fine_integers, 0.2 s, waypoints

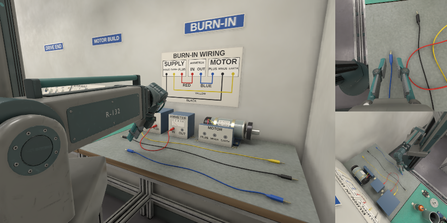R 217 497 80, -40 38 -83, 69 72 0, 25. Base. Camera 238 -257 337, 17 97 -19, 99 -17 0
21749,49693,8006,-9601,-23963,-2915,2509,0,0,0

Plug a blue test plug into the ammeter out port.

21378,50043,6406,-9617,-23956,-2911,2509,-5,5,-1
